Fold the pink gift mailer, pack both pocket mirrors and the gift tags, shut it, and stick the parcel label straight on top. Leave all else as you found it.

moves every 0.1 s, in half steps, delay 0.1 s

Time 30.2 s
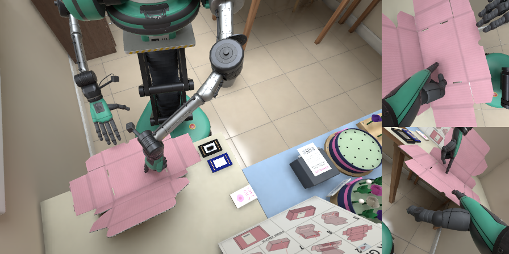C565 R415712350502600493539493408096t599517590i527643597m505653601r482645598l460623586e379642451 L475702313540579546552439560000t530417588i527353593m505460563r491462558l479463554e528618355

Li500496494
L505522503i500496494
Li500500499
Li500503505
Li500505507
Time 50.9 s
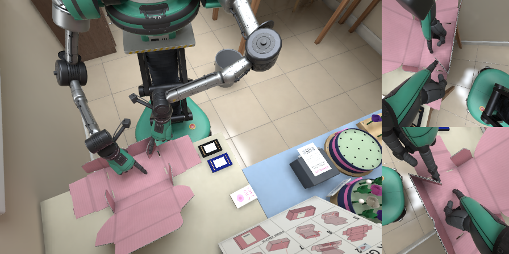C565 R434707308463588529570547447000t530583587i527646593m505541564r490538558l476537555e390657376 L475695336517588545531452582000t530417588i529350587m505460563r491462558l479463554e551612358

Ri500491510 L542482503500520500500i495505507
L565472519496524501500i496509512
L568474544491506504500i499511513
R494510507 L561484565486486507500i502504505
R494492507 L557490576484474509500i503499498e578490556
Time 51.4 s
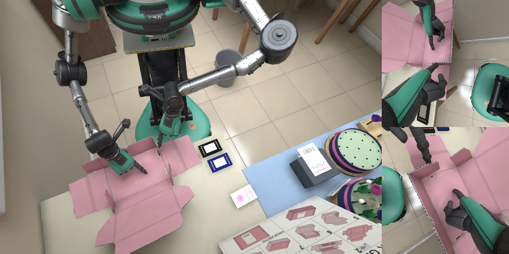C565 R434707308463588529570547447000t530583587i527646593m505541564r490538558l476537555e390657376 L487690342519590539538457582000t530417588i524361602m505460563r491462558l479463554e568608367

R484476500510502512500 L546506578480472508500i502496495e565508558
R460468485506504510500i500492509 L524542575472472508500e539544548
R441474472505506507500 L506578573466472507500e512578538
R435496469503506503500i500503497 L499594569463474508500e493594533
R445516473502506500500i500506494 L499598557466478507500e484594535
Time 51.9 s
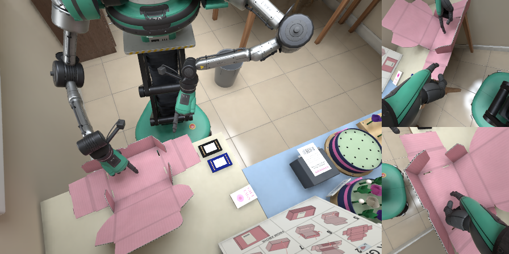C565 R425701305459585533566553446000t530583587i527637604m505541564r490538558l476537555e387655372 L494700361504598518518482597000t530417588i526357597m505460563r491462558l479463554e577620379

R465530490 L504604536472486506500e478584532
R481528502i500503496 L508600508478492505500e485570538
R488528510500500502500 L517584479485496503500e495548534
R489530512i498500499 L522558456492498500500e498520516
R492526508i496497503 L524528438496500499500e504494499
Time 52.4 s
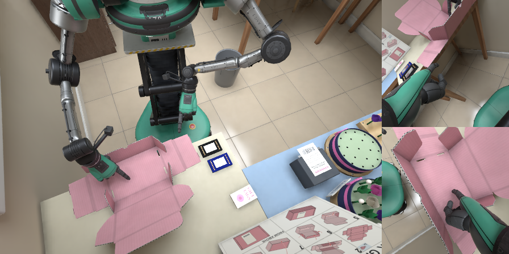C565 R418706303462587532566550444000t530583587i528646593m505541564r490538558l476537555e385655375 L496724363500600497509503600000t530417588i526357597m505460563r491462558l479463554e574635387

Ri495493509 L521496441e510478492
Ri495494508 L513458462502500500500e518466494
Ri495495507 L500428482504500501500e522460493
Ri495493508 L490416490509500498500i500499499e517458487
Ri495493509 L486418489515500497500i500498498e508458481
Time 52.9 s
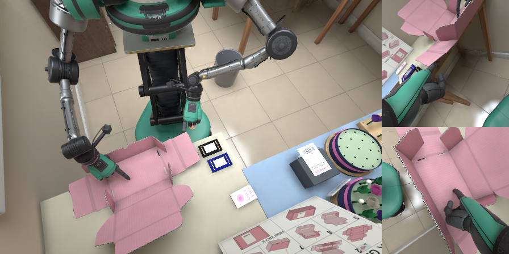C565 R418707304464588531568548444000t530583587i527647592m505541564r490538558l476537555e384655376 L499713354500600499509501600000t530417588i527357598m505460563r491462558l479463554e578627385

R497518503i496492509 L477420485519500498500e500458473
Ri496491510 L471422483521500497500i500498498e491460465
Ri497489512 L465424482524502495500i500498498e483462459
Ri497488512 L462426477526506496500i500500499e475460455
Ri498488512 L458432470528512496500i501497495e468458452
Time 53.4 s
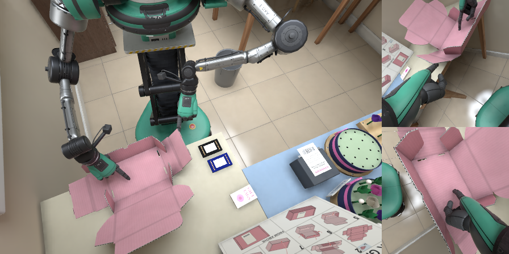C565 R418706303464588531568547444000t530583587i526646594m505541564r490538558l476537555e384655376 L493695352502599516510484598000t530417588i527355595m505460563r491462558l479463554e575616376

L453438461526518496500i502496494
Ri499490511 L448446456524524495500i502498497
Ri499491510 L445456453522524495500i502502502
Ri499492509 L443472452517522496500i501505506
Ri499491510 L444486457513512497500i501507508
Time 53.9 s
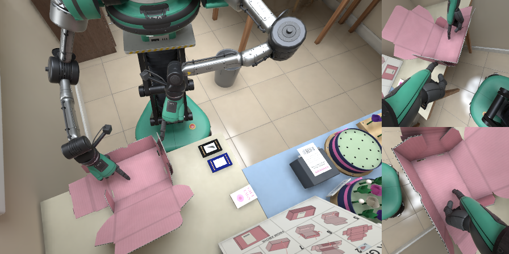C565 R418706303464588531568547443000t530583587i528646594m505541564r490538558l476537555e384655376 L480681341511593536526462589000t530417588i527356596m505460563r491462558l479463554e563609364

Ri498491510 L443500469509494498500i501506508
Ri497491510 L443510479506476499500e440510474
Ri496490511 L444516485506468499500i503498499e441514479
Ri496489511 L446520486506470499500i503495494e442518483
Ri496488512 L450530478506480499500i503495495e445522488
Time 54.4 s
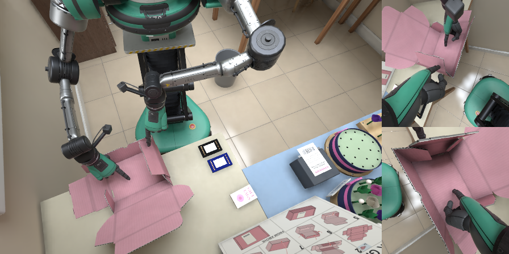C565 R418706304464588531567547443000t530583587i527646594m505541564r490538558l476537555e384655376 L465683337505590544510456589000t530417588i527362603m505460563r491462558l479463554e548612357

L457540474506488499500i502495495
Ri498489511 L466550476504490499500i501495495
Ri498490511 L477554483502490500500i500496494
Ri499491510 L496554491502492500500i500496494
L513550499i499496494
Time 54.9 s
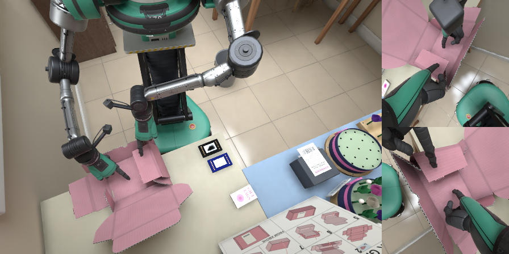C565 R418706303464588531568547443000t530583587i527645594m505541564r490538558l476537555e384655376 L458693332501589546502454589000t530417588i528356596m505460563r491462558l479463554e538619356

L530540505i498499498
Ri498490511 L533528507i495502503
Ri497489512 L525516506i493506509
Ri497488512 Li490505507
Ri496488512 L509506498i487508510
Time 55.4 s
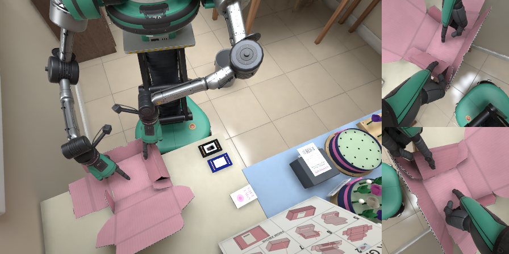C565 R418707303464588531567547443000t530583587i527646594m505541564r490538558l476537555e384655376 L462699334500589545503455589000t530417588i530353592m505460563r491462558l479463554e542621358

L509506498505496497500
Ri496489511 Li488503503
Ri495490511 Li489500499
Ri495491510 Li489497495
Li490496493
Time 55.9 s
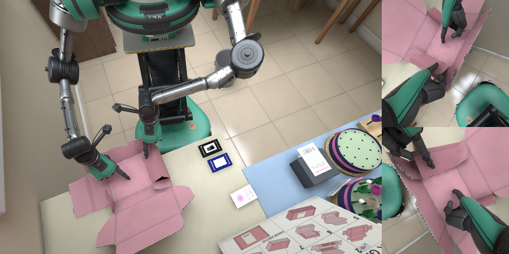C565 R418707304464588531568547444000t530583587i527646594m505541564r490538558l476537555e384655376 L462699334500590545503455589000t530417588i526353593m505460563r491462558l479463554e542621358

Li492496493
Ri497490511 L501490496i495497494e495490495
Ri498489511 L491466496i497497495e490480490
Ri498489512 L489440502502498498500i503498498e498470489
Ri499489511 L500426510500504498500i510501501
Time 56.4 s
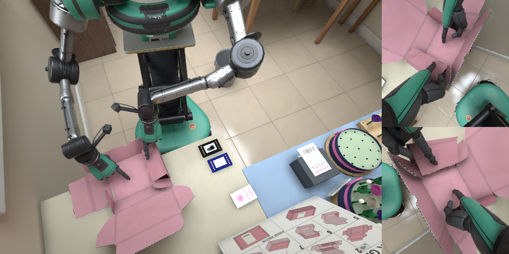C565 R418706303464588531568547444000t530583587i527645594m505541564r490538558l476537555e384655376 L461694334500589546501454589000t530417588i521349585m505460563r491462558l479463554e541617357

Ri499490511 L520422521498508500500i511507510
L538426533494510501500i511511514
Ri498490511 L555434545492512500500i506512513
Ri497488512 L565444556487512501500i496506507
R497512505i496488512 L575456558484514500500i492499500e586464536
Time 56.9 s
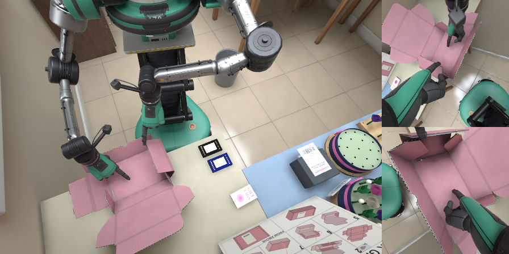C565 R418706303464588531568547443000t530583587i528645595m505541564r490538558l476537555e384655376 L469675342503592540509460591000t530417588i535361600m505460563r491462558l479463554e556608360

R502504502 L579468557477520501500i493496497e592466547
R502494498i496488511 L570482534471532500500i497497497e581472551
R503484497i496489511 L555494502466546496500
R502458492502510500500i498492507 L539504472465556492500
R501428486495522487500i501501500 L528510457465560490500
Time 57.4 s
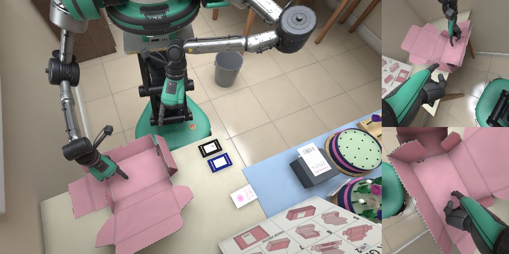C565 R419703303462586534566551444000t530583587i523635605m505541564r490538558l476537555e385654373 L487670349512599513534484592000t530417588i527357598m505460563r491462558l479463554e575602372

R500424473491534469500i503507493 L524510450465560490500
R502448464489542457500i503508492 L524512450465560490500e533486534
R504470456489548450500i502506494 L524512448465560490500e529484533
R505480452489548448500 L524512448465560492500e531490538
R503480451487548448500 L524512446465560492500e531492538
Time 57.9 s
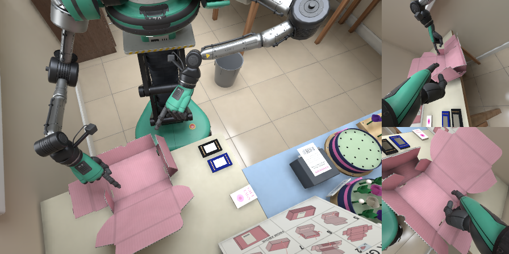C565 R421690294504595531554524420000t530583587i527643597m505541564r490538558l476537555e386657377 L493673335519595474578502563000t530417588i527357597m505460563r491462558l479463554e583599381

R502484455487548450500 L526514448465560492500e520488529
R501488467490534463500 L521510462475544494500e512490519
R501496486494516482500 L510504484488520497500
hold
hold
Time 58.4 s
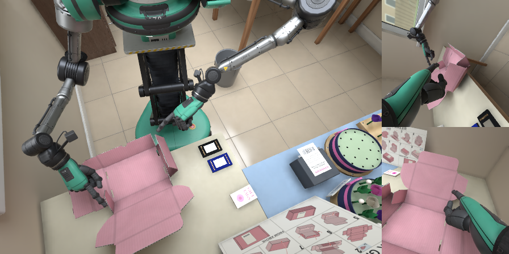C565 R423687285541590518533503406000t530583587i527644597m505541564r490538558l476537555e391660381 L498675325510586450595507530000t530417588i527357597m505460563r491462558l479463554e586597385

L500500500
hold
R502498500
R502498502 L500500502
R502498502
hold
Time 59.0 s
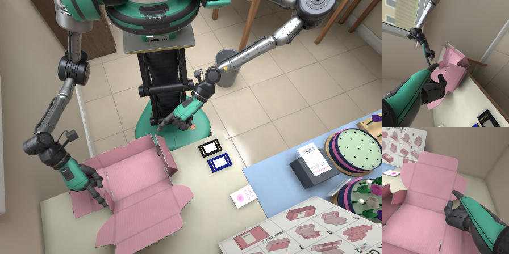C565 R424686286541590517534503406000t530583587i527644597m505541564r490538558l476537555e391660381 L497675325510586450595507530000t530417588i527357597m505460563r491462558l479463554e586597385

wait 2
Rt500497505i499499501m500500503
Rt499474528i498495504m500503519r500500509l500499502
Rt494430539i496491507m499527544r498509536l500500523
Rt491399519i496491506m499569545r497547555l496527548
Rt490414496i497492505m499579523r500588536l492573538
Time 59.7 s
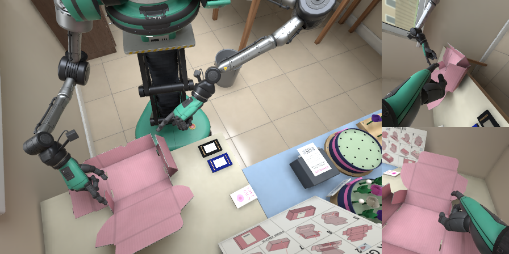C565 R424687286541590517534503406068t525519627i523635604m504568610r489548598l477538582e391660381 L497675325510586450595507530000t530417588i527357597m505460563r491462558l479463554e586597385

Rt492445480i498495503m500556501r501580508l491585503
Rt497477487m500524495r497545490l496558480
Rt496491493m500512495r498515492l501522483
Rl501506494
Rt498499498r500503498l500502497 Lt500502503i499502502m500501502
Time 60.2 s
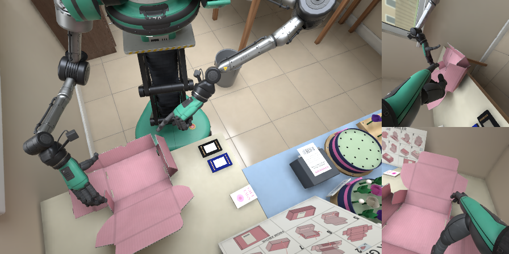C565 R424686286541590517534503406096t516464608i521630607m504629609r487630605l469624585e391660381 L497675325510586450595507530000t530417588i527357597m505460563r491462558l479463554e586597385

Rt499500498 Lt498520524i499510511m500504515r499500501
Rt497500499l500501499 Lt493554538i498525521m500484547r500499503l500500501
Rt500500499 Lt487582530i497532523m501455557r500500503l501500501
Lt487572511i498524514m501435540r500498505l500499504
Lt492544497i499514506m501450514r500499504l500499503
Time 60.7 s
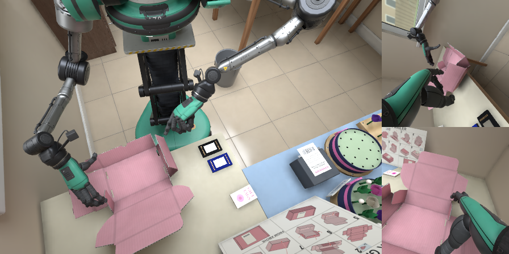C565 R424687286541590517534503406096t515464606i521630607m504630608r488631604l469625583e391660381 L497675325510586450595507530074t519494627i524389622m506420624r490462562l479463556e586597385

Lt496519496i500505502m501473501
Lt499507498l501499501
Lr500499501l501499501
hold
Lr500499501l500500501
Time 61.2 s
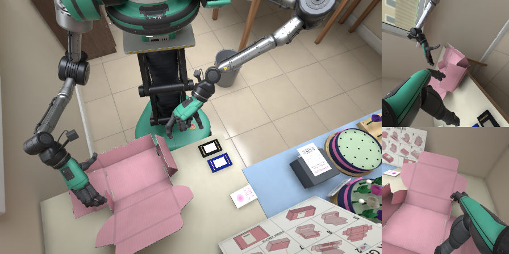C565 R424687286541590517534503406096t515464606i521630607m504630608r488631604l469625583e391660381 L497675325510586450595507530096t515512623i524394624m507394625r491460566l479461559e586597385

hold
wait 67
R505526489 L471512537495496495500t500490502i500509502m500504500
R506550481 L443524573492494490500t500484502i500515502m500510500
R503552488 L423530589489492487500t500484501i500515501m500511500e450572448
R495536505 L420530581487492487500t500488500i500510500m500511500e427574434
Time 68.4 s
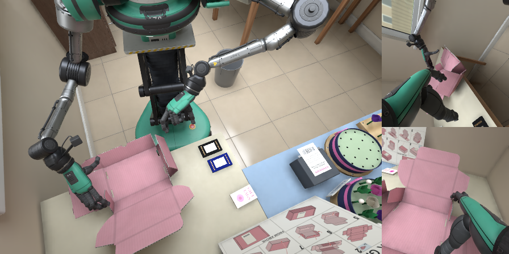C565 R424695283541590518534503406096t515464606i521630607m504630608r488631604l469625583e392660380 L486679338518582445594502534074t515496625i524410626m507404625r491460566l479461559e581607380

R493524515 L410534564486492489500t500496500i500503500m500512500e402582427
R492516519502500502500 L401538541488490491500t500497500i500503500m500510500e382586432
R491506521503498503500 L395540513487492493500i500503500m500505500e371580446
R489500522 L393540492487492493500m500502500e369568462
R488500524504498501500m500499501 L391542484487492495500t500497500i500499500m500502500e378574487
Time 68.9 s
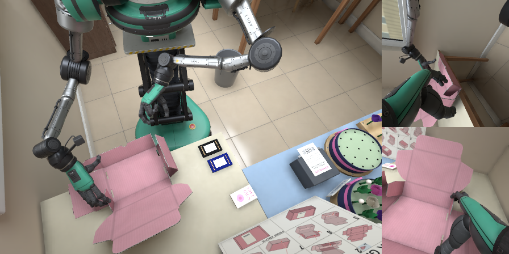C565 R422698288539590519534505406096t515464606i522630607m504631607r488631604l469625583e391661384 L463688344528574439591499541062t515492624i524415626m507415626r491460566l479461559e551627364

R488500524504498501500 L392542480487494495500t500491500i500502500m500505499r500500498l500499498e385576509
R488504524504498501500 L397546477489494495500t500499500i500500499m500501500r499500500l500499500e388562516
R489506522m501498501 L404548470491494496500t500502500i500501500m500498500l500500501e396552524
R489508522 L427552459492496498500r500500501e429552535
R491510521500500498500 L458556452e462548541
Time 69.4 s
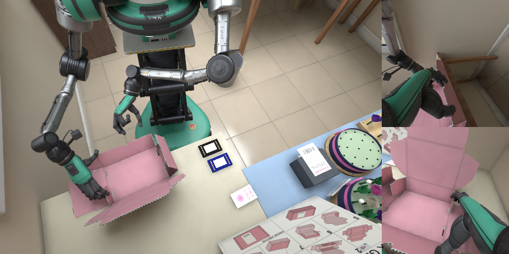C565 R419699294539590521535507407096t515464606i522630607m503631608r488631604l469625583e389662389 L438700336535567435588500547060t515490625i524415626m507416625r490460566l479461560e524643368

R493514521497502497500i498499501 L485548447e490536535
R496516518494504499500 L503532449e503524523
R499514512496502499500 L507518467e508512512
Ri498500500m502498501
L503502495
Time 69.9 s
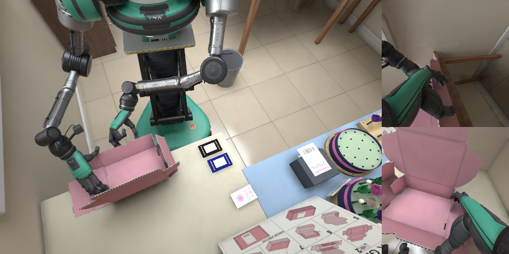C565 R418701297540590517534503406096t515464606i522629608m503631608r488631604l469625583e389663394 L436707327535567435588500547060t515490625i524415626m507415625r490460566l479461560e522649374

hold
Ri497500499 L502500498
hold
Ri497501499 L503496497
R500504502502502500500 L507490489498502500500
